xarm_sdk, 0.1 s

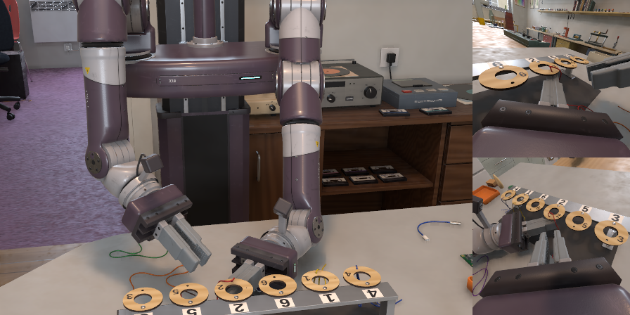R 574 -97 867, 66 55 -51, 64 -77 0, 14. L 627 -55 831, 72 -69 -5, -69 -72 -1, 0. Base. Camera 1310 -164 1303, -92 16 -35, 17 98 0
right.set_servo_cartesian([574.1, -97.1, 866.6, 180.0, -59.4, 39.6])
right.set_gripper_position(127)
left.set_servo_cartesian([627.3, -54.8, 831.3, -171.3, -86.9, -52.2])
left.set_gripper_position(0)
base.move(0.0, 0.0, 0.0)

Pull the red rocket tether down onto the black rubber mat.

right.set_servo_cartesian([574.2, -97.3, 866.6, 179.9, -59.6, 39.8])
left.set_servo_cartesian([628.2, -56.2, 832.0, -171.8, -86.8, -51.7])
